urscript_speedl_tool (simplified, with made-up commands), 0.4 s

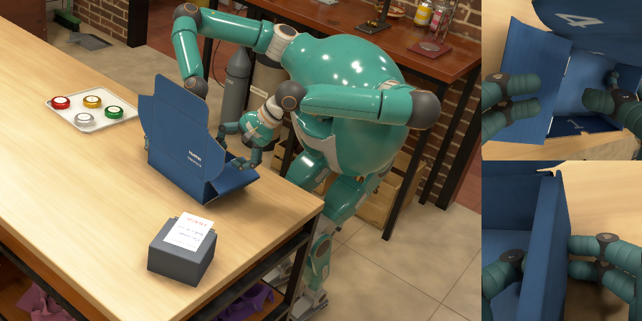R -105 903 1353, -37 69 -63, -79 13 60, 10, tips 0 -16 129, 12 11 130, -12 12 130. L 85 771 1204, -50 86 11, -75 -49 45, 32, tips 0 25 130, 12 -24 131, -12 -24 131. Base. Camera 1716, 8 54 84, 99 -15 0

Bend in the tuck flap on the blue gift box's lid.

right: speedl(in_tool([0.000, 0.000, 0.000, 0.00, 0.00, 0.00]), a=5)
right: rq_move(237)
right: set_thumb([0.000, 0.000, 0.000])
right: set_index([0.000, 0.002, 0.001])
right: set_middle([0.000, 0.000, 0.000])
left: speedl(in_tool([0.013, 0.021, -0.079, -0.02, -0.30, -0.64]), a=5)
left: rq_move(191)
left: set_thumb([0.000, 0.000, 0.000])
left: set_index([0.000, 0.000, 0.000])
left: set_middle([0.000, 0.000, 0.000])
set_base([0.000, 0.000, 0.000])
